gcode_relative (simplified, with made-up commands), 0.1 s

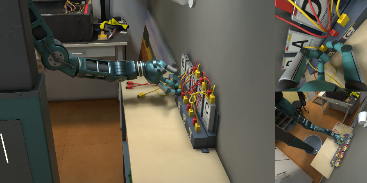R 195 -573 73, -3 -84 -54, 2 54 -84, 27, tips 0 15 119, 22 13 153, -22 13 152. Base. Camera -957 -283 688, 87 -10 -48, -11 -99 0

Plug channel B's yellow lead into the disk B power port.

G91 G1 X0.0 Y5.1 Z1.9 A1.0 B-2.3 C-2.0 S27.2
